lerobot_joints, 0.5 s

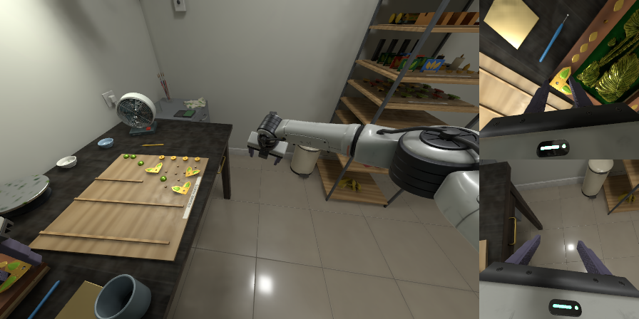R joints 92 3 -108 58 -108 58 79, 688 -21 86, 52 0 -85, -22 -97 -14, 96. L joints 85 119 -98 112 88 -78 38, 203 578 62, 0 0 -100, -71 70 0, 51. Torso joints 302. Base. Camera 154 12 530, 75 10 -65, 14 -99 0
{"right_j1.pos": 91.5, "right_j2.pos": 3.5, "right_j3.pos": -108.4, "right_j4.pos": 57.8, "right_j5.pos": -107.8, "right_j6.pos": 58.4, "right_j7.pos": 79.2, "right_grip.pos": 75, "left_j1.pos": 85.0, "left_j2.pos": 119.4, "left_j3.pos": -97.9, "left_j4.pos": 112.0, "left_j5.pos": 87.6, "left_j6.pos": -77.8, "left_j7.pos": 38.3, "left_grip.pos": 40, "t1.pos": 302.1, "forward.pos": 0.0, "left.pos": 0.0, "turn_left.pos": 0.0}

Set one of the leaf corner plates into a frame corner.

{"right_j1.pos": 91.7, "right_j2.pos": 3.6, "right_j3.pos": -108.3, "right_j4.pos": 57.9, "right_j5.pos": -107.7, "right_j6.pos": 58.5, "right_j7.pos": 79.1, "right_grip.pos": 75, "left_j1.pos": 85.7, "left_j2.pos": 119.2, "left_j3.pos": -99.5, "left_j4.pos": 111.8, "left_j5.pos": 86.9, "left_j6.pos": -77.0, "left_j7.pos": 38.3, "left_grip.pos": 51, "t1.pos": 300.2, "forward.pos": 0.0, "left.pos": 0.0, "turn_left.pos": 0.0}
